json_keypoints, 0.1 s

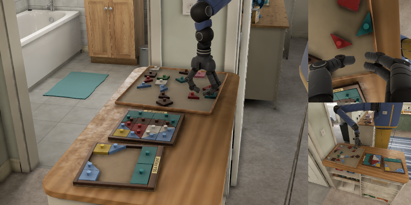R 504 -437 57, 1 1 -100, -90 43 -1, 22, tips 0 -23 159, 15 22 160, -15 22 160. Base. Camera 439 1244 777, 15 -90 -42, -99 -16 -2
{"arm": {"points": [502.4, -437.4, 177.1, 523.1, -445.6, 57.3, 484.9, -427.6, 57.0], "thumb": [0.0, -22.9, 158.9], "index": [15.2, 21.7, 159.9], "middle": [-15.2, 21.9, 160.0]}, "base": [0.0, 0.0, 0.000]}

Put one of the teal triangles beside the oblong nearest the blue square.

{"arm": {"points": [475.6, -484.7, 175.4, 495.8, -493.6, 55.5, 457.8, -475.4, 55.2], "thumb": [0.0, -22.8, 158.9], "index": [15.2, 21.5, 160.0], "middle": [-15.2, 21.8, 160.1]}, "base": [0.0, 0.1, 0.000]}
